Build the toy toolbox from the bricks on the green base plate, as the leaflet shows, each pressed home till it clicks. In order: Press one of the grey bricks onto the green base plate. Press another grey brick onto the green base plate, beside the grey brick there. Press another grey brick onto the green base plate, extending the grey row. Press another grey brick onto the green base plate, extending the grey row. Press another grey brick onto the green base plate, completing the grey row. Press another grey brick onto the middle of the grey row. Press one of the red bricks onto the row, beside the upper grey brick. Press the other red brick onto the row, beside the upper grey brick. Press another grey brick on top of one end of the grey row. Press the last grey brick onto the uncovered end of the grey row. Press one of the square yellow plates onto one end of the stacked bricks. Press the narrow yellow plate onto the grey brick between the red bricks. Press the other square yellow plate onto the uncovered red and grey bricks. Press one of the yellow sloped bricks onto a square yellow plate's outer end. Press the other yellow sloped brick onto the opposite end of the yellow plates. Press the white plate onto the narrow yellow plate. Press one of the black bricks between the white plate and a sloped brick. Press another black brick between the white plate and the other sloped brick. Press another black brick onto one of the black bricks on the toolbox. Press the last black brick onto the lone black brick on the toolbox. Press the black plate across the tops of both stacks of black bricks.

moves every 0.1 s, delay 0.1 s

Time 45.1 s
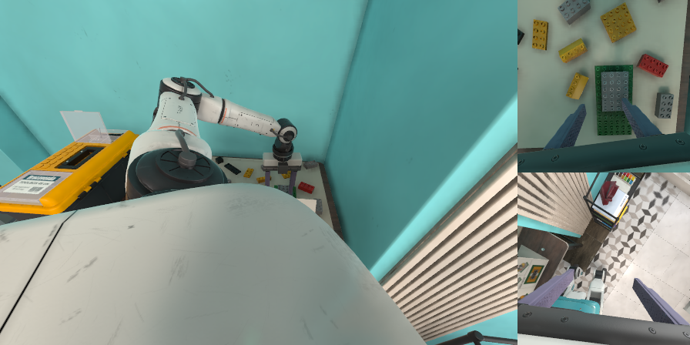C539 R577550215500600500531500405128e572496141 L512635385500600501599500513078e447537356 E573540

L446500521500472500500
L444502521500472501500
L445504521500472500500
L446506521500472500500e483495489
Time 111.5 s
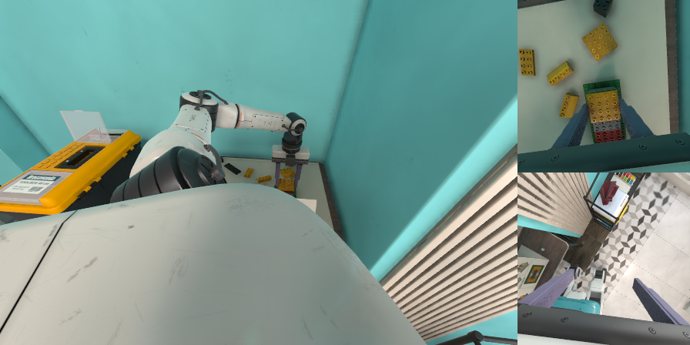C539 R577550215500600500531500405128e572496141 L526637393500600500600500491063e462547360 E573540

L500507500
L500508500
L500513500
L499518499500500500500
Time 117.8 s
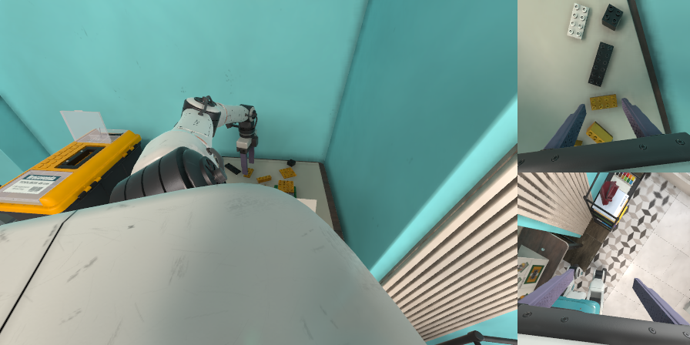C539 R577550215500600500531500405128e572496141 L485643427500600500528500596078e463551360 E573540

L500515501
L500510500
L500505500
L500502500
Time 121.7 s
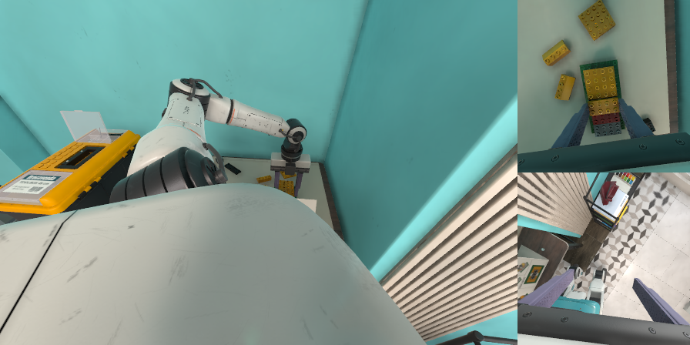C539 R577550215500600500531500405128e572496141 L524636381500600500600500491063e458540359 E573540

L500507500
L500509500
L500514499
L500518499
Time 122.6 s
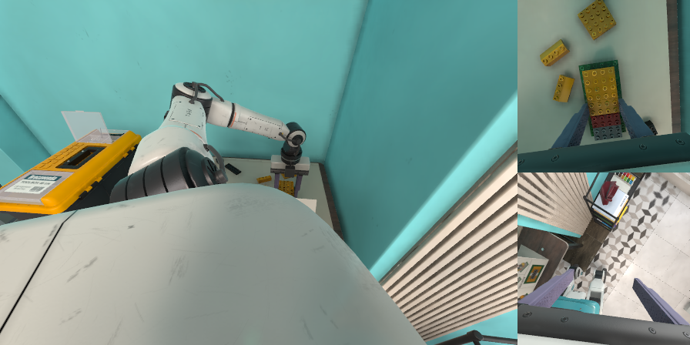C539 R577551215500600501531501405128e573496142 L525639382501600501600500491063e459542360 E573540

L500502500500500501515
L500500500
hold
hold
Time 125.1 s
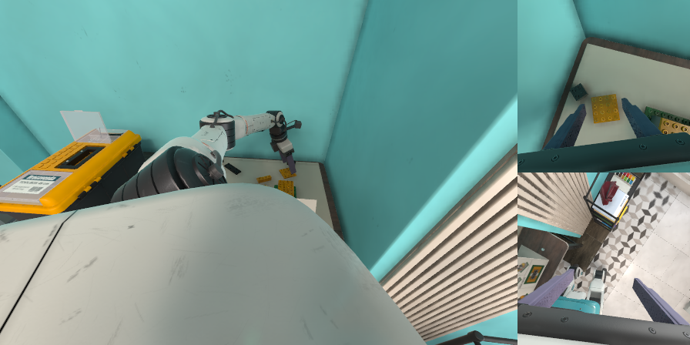C539 R577550215500600500531500405128e572496141 L533640429532594512535500406078e472559359 E573540

L501514499
L501516499
L500515500
L500511500
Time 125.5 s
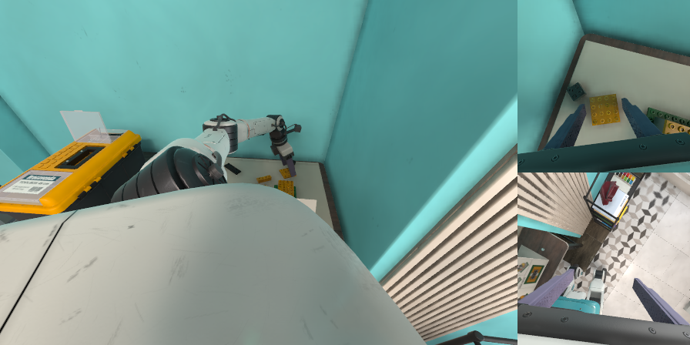C540 R577550215500600500531500405128e572496141 L534645429532594512535500406078e474562358 E573540

L500506500
hold
hold
L500500501500500500460
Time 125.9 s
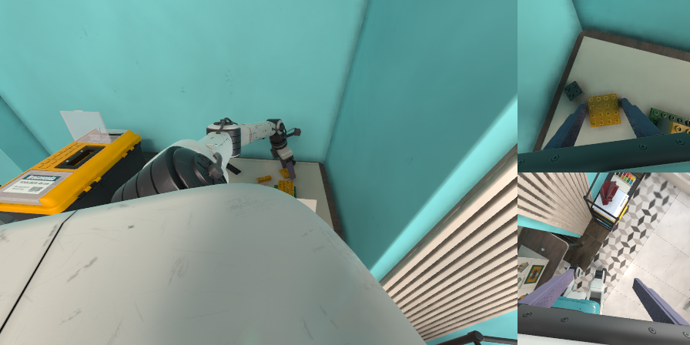C539 R577550215500600500531500405128e572496141 L534648428532594512535500406078e476564358 E573540

L500500501500500500460
L500500500500500500460
L500499500500500500460
L500499500500500500490
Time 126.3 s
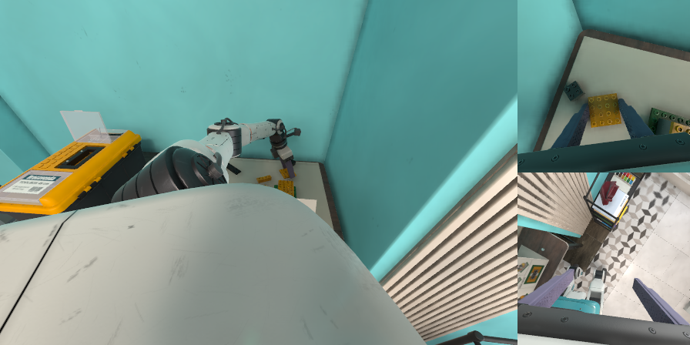C539 R577550215500600500531500405128e572496141 L534649429532594512535500406063e476564358 E573540

L500500500500500500490
L500500500500500500490
hold
hold
L500500500
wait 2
L500487499500501500500
L499475496500505500500
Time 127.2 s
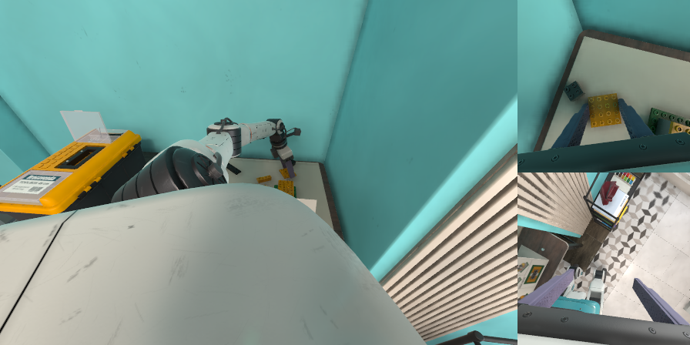C539 R577550215500600500531500405128e572496141 L534648428532594512535500406063e476564358 E573540

L496473485500516500500
L495477475500527500500
L495481470499531500500
L494484467499532500500
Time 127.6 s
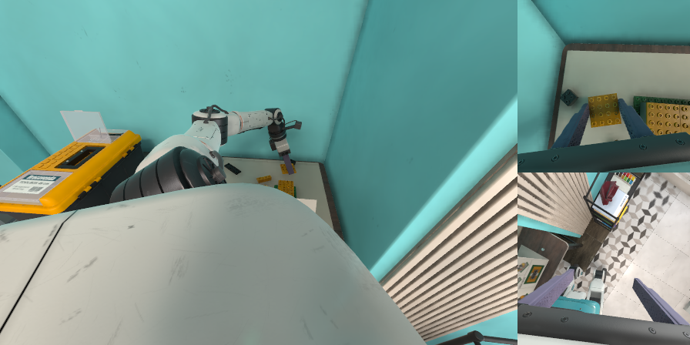C539 R577550215500600500531500405128e572496141 L532636419534594501500501400063e466555360 E573540

L494487465499532500500
L493489465499532500500
L493490465499532500500
L493491465499532500500
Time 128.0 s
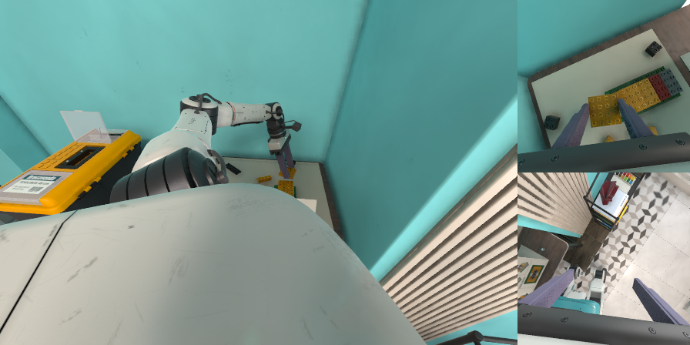C539 R577550215500600500531500405128e572496141 L529630404530594484452500412063e461548360 E573540

L493493464500532500500
L493494464500532500500
L493495464499532501500
L493496464499532501500
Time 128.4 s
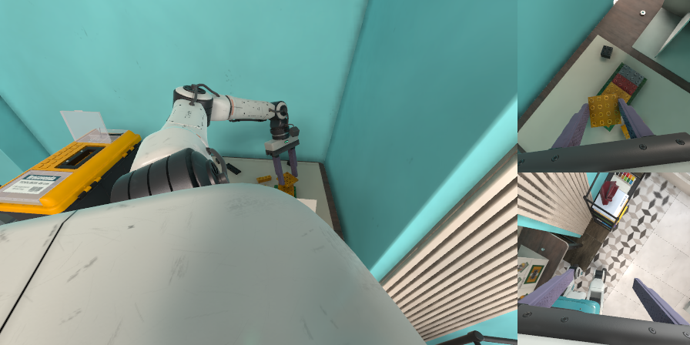C539 R577550215500600500531500405128e572496141 L527628390520594473420501440063e459543360 E573540

L494498464499532500500
L493500464499532500500
L493504465500531500500
L494509468500529500500
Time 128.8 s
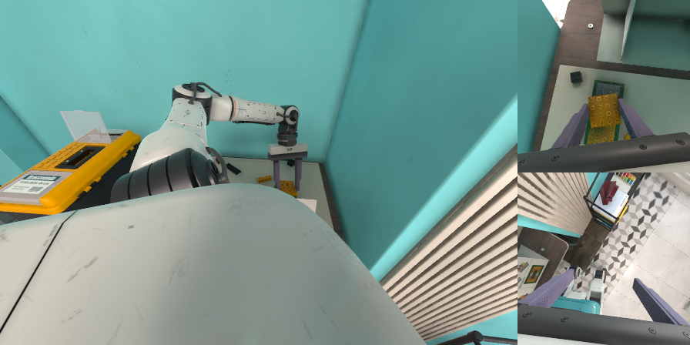C539 R577550215500600500531500405128e572496141 L524628372503594467400500492063e459542360 E573540

L496515480499518500500
L499519493499506500500
L500513500
hold
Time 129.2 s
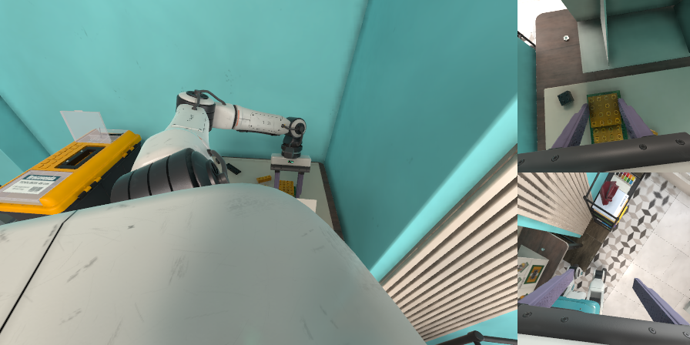C540 R577550215500600500531500405128e572496141 L523634366497594465400500509063e461547360 E573540

L500500500501500500500
L500500500
hold
hold
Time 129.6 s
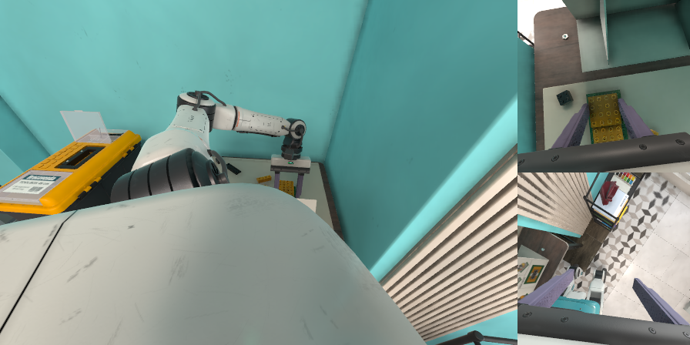C540 R577550215500600500531500405128e572496141 L523634366497594466400500509063e460547360 E573540

hold
L500503501
L500505502
L500506502
L500506501
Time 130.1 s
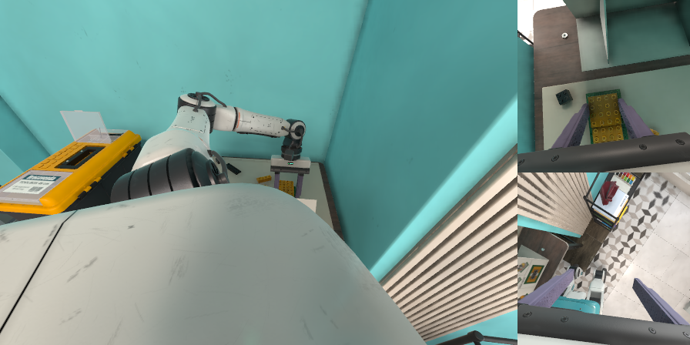C539 R577550215500600500531500405128e572496141 L523635367497594466400500509063e461548360 E573540

L500507500
L500509500
L500514499
L500518498
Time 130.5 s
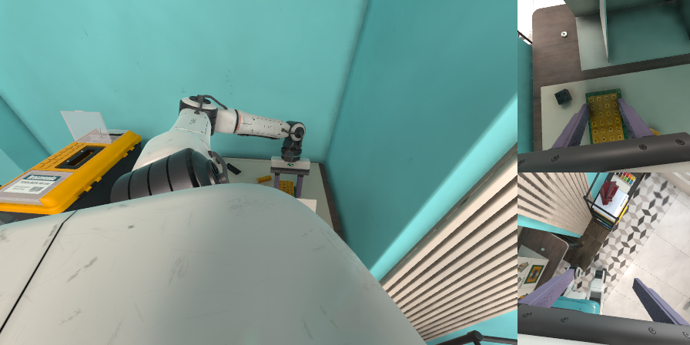C539 R577550215500600500531500405128e573496142 L523637368497594466400500509063e462550360 E573540

L499519498
hold
hold
L500508499500500500510
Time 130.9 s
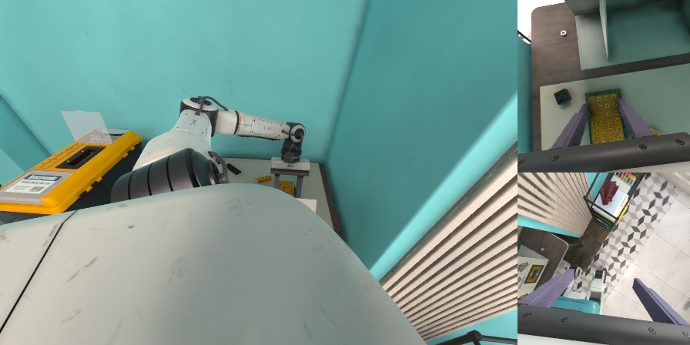C539 R577551215500600501531500405128e573496142 L524638368497594466400500509063e462550360 E573540

L500502500
L500500500
hold
hold
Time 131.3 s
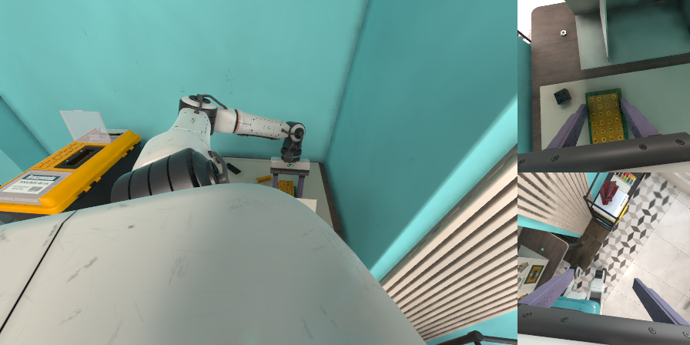C540 R577550215500600500531500405128e572496141 L523637367497594466400500509073e461549360 E573540

L500498500
L500489500
L500481501501500500500
L500488502509500499500
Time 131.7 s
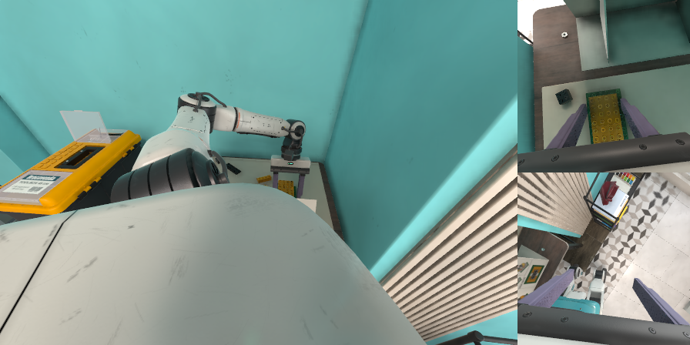C540 R577550215500600500531500405128e572496141 L523633367497594467400500509073e460546360 E573540

L500499503518500498460
L500504503522500498460
L501503503521500498460
L501501502512500498500
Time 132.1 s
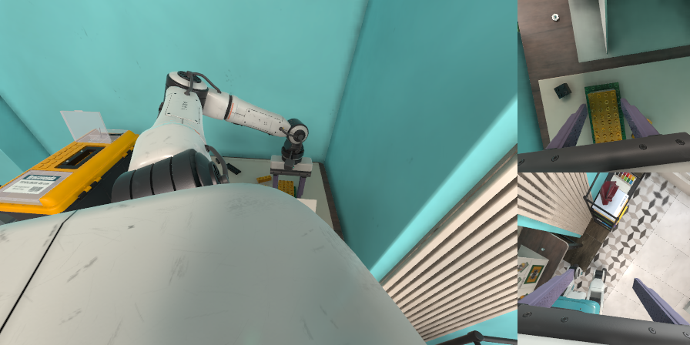C539 R577550215500600500531500405128e572496141 L523633369499600497400499509073e457534359 E573540

hold
L499501500500500500461
hold
L500500500
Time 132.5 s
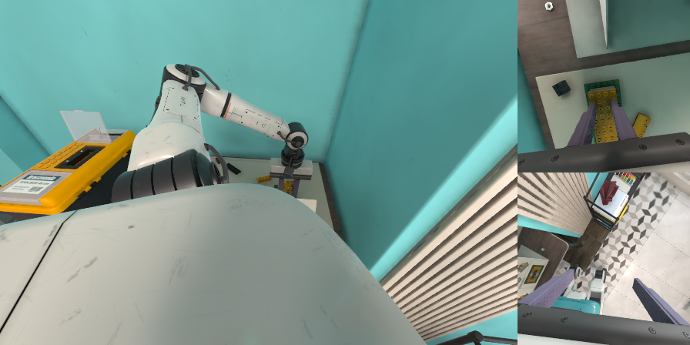C540 R577550215500600500531500405128e572496141 L523633369500600500400500509033e457533359 E573540

hold
hold
hold
L500504500
L500508500
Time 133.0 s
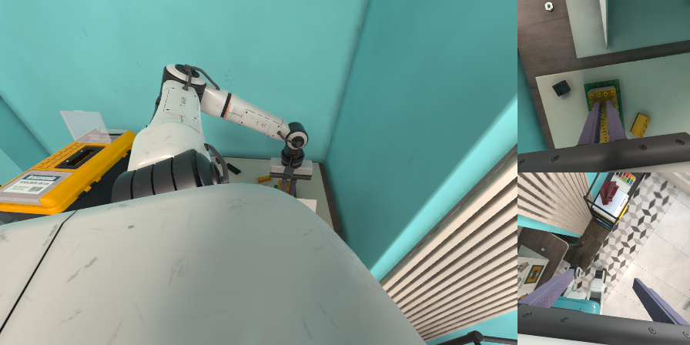C539 R577550215500600500531500405128e572496141 L523634369500600500400500509013e457533359 E573540

L500512499
L500514499
L500518499
L500523499
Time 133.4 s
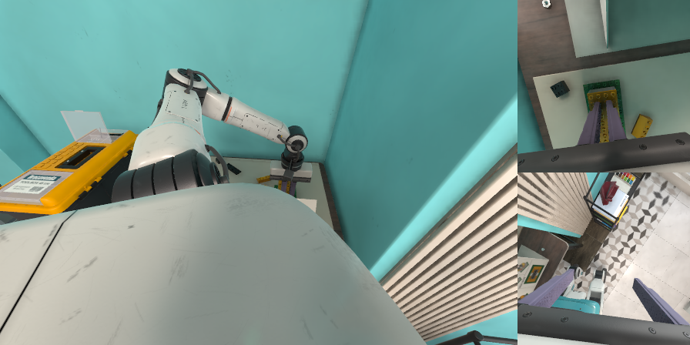C539 R577550215500600501531500405128e573496142 L524636370500600501400500509013e458536360 E573540

L499525499
hold
hold
hold
L500512499
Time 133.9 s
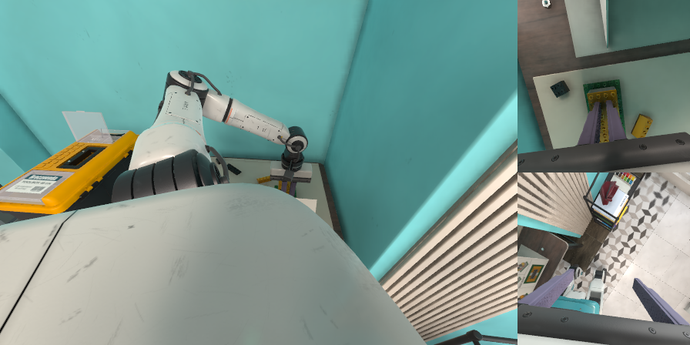C539 R577551215500600501531501405128e573496142 L524636370500600501400500509013e458536361 E573540

L499501501499499500500
L497492504499495500500
L493484510500489500540
L486482518501481500540e492476495
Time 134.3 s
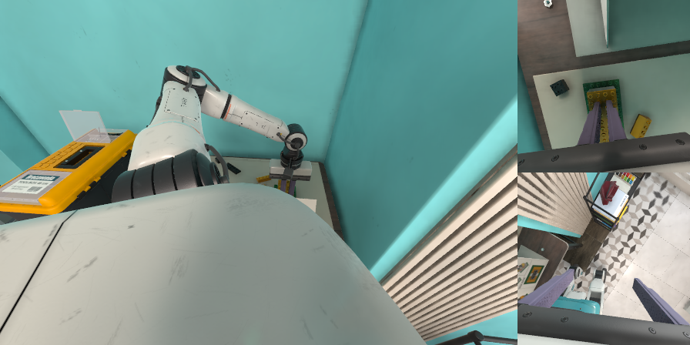C540 R577550215500600500531500405128e572496141 L522633370500600499400500504013e456530358 E573540

L480485525501475500540e492476494
L477491529500472500540
L476496530500471500540
L477504529500471500535
